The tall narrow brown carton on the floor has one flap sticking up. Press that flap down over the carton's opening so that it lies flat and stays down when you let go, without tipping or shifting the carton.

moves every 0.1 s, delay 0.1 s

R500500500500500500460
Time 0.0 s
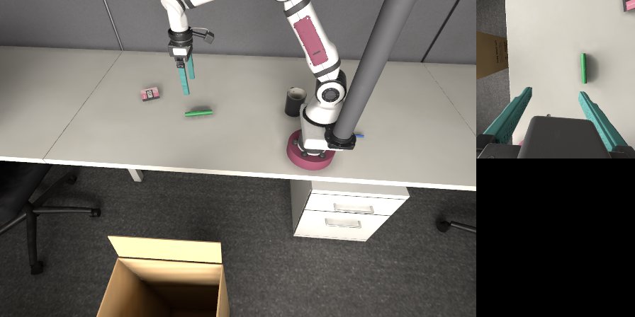C550 R458628439500600500507500600080

R500500492500497500460
R499501480500492501460
R498503469500487502460
R497504460500484503460
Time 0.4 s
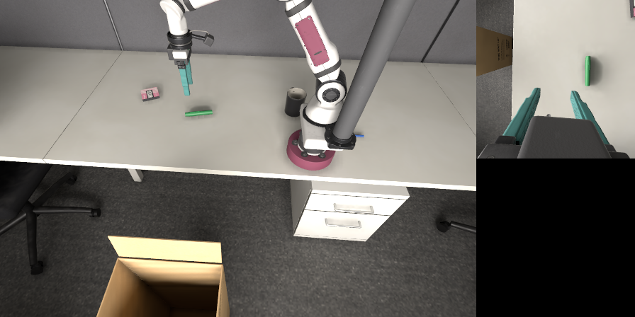C550 R458628433499600500499500600044

R497506456500482503460
R497509455500481502500
R497510455500481502500
R498512455499482503500
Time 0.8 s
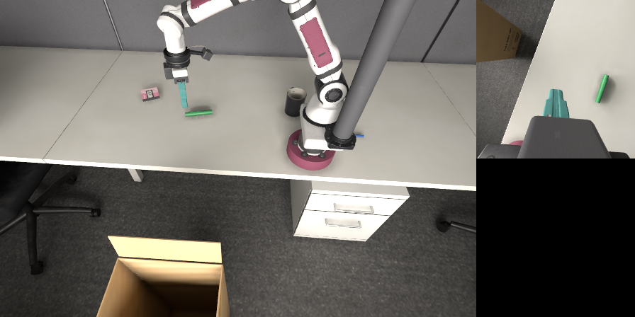C550 R456631414495600501471498596000

R498514456499482503500
R497514456499481503500
R497515456500481503500
R497516457500482503500
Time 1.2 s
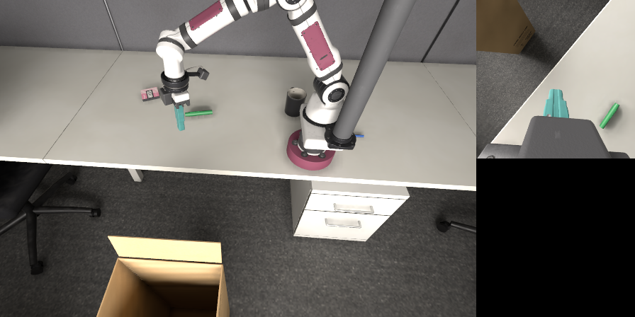C550 R456637394491600499446496584000

R497517457499482503500
R497518457499481503500
R497518458499481503500
R497518458499482503500
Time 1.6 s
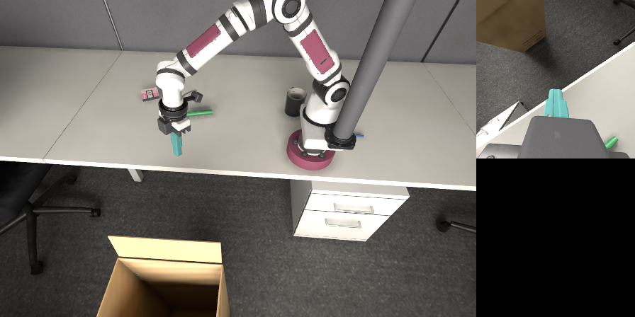C550 R455644378488599497427493568000

R497519458499481503500
R497519458499481503500
R497519458499482503500
R497519458499482503500
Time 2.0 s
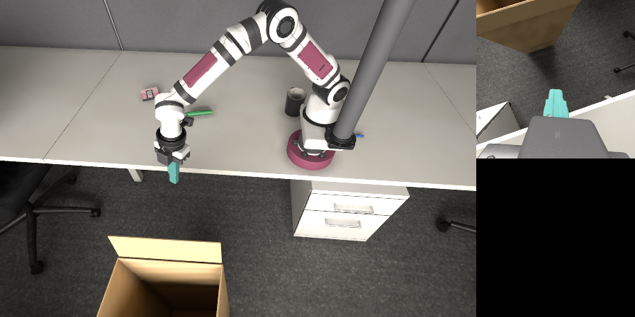C550 R454654357486599493410490542000

R497519458499481503500
R497519459499481503500
R497516464499484503500
R497511472499488503500
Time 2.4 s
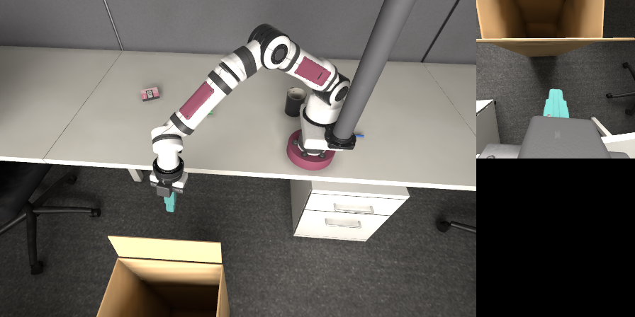C550 R453662339485598489402487515000

R498506483499493502500
R499503493
hold
hold
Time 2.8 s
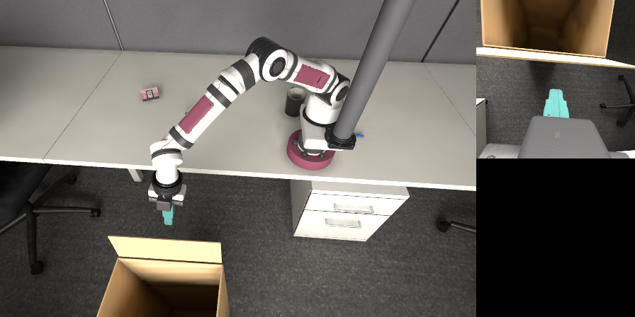C550 R452664333484598487401485507000

R500500499
R499503491499500501500
R499505481497499502500
R499506474496499503500
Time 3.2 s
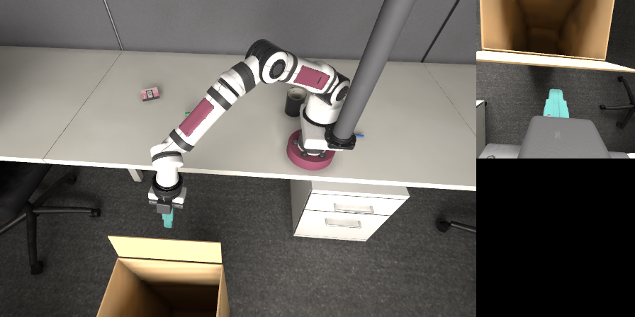C550 R452665331483598487402484507000

R499506472495500503500
R498503472495500503500
R498501473495500503500
R498501472495500504500
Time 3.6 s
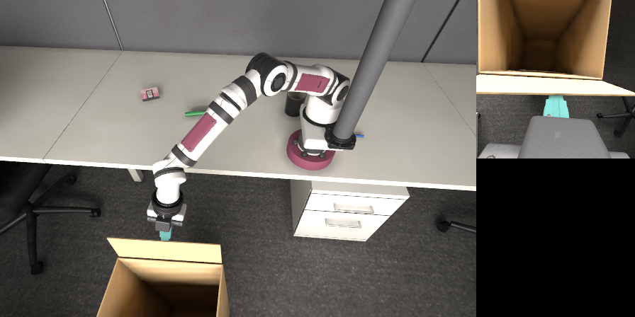C550 R452667318479596480402480508000

R498504472495500504500
R498508472495500503500
R498512474495500503500
R498516477495499504500
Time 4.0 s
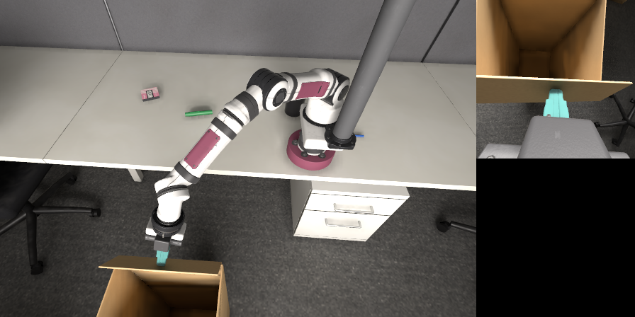C550 R451670306475593474403476509000

R499520480495499503500
R500523485495500502500
R500524490496500502500
R500520494
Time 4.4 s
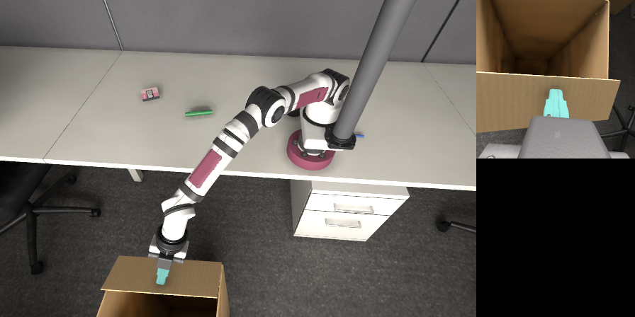C550 R451679298471590467404473511000

R500515498499500501500
R500508499
hold
R500505500
hold
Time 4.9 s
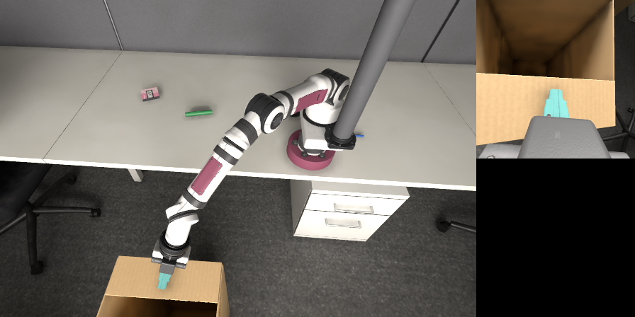C550 R450683297469589466405471511000

R500503500
R501492501502500498500
R503477502504500496540
R506463506505500495540
R510457511507500494540
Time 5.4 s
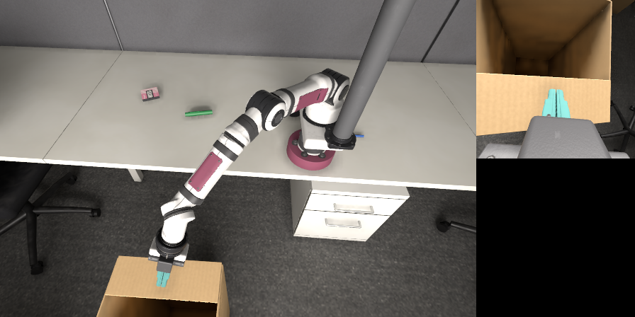C550 R452676298473591470404475510007

R514456515507500493540
R517458517507500493540
R516466517506500494536
R513476514505500496500
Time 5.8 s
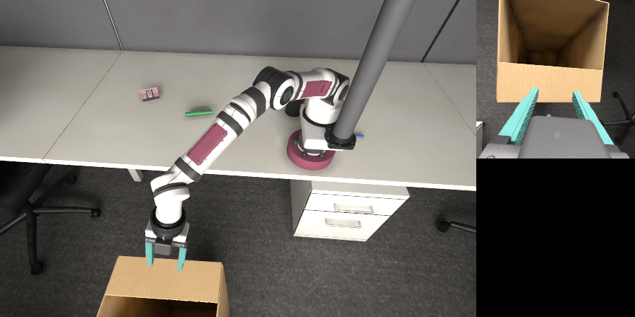C550 R457660303480595477402481508058

R507487508
R503496503502500498500
hold
R500500501
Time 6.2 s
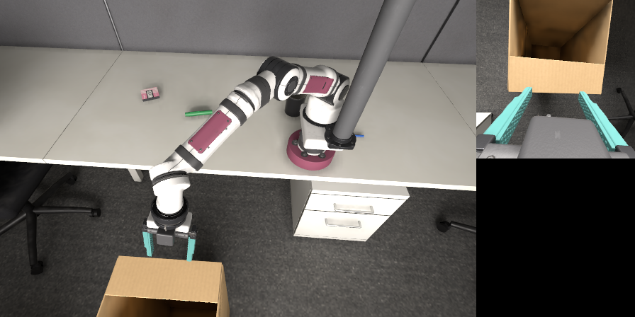C550 R460653307484597482401485507079

hold
hold
hold
hold
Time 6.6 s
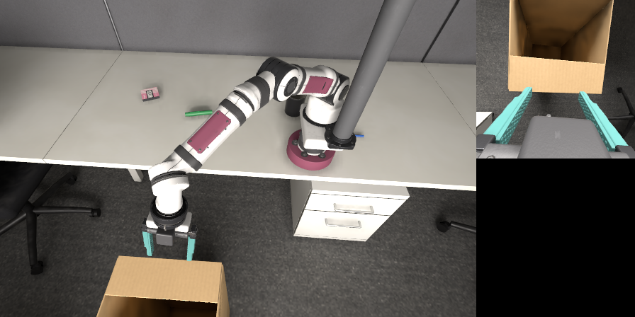C550 R460653307484597482401485507079

hold
hold
hold
hold
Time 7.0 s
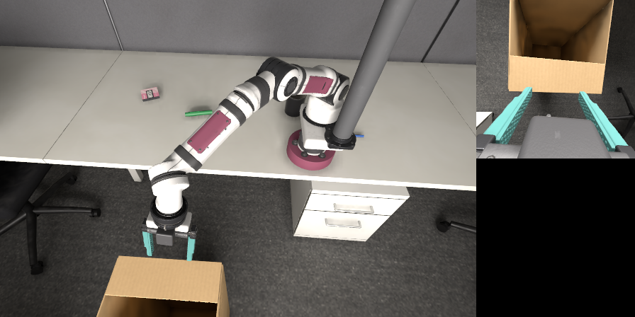C550 R460653307484597482401485507079

done
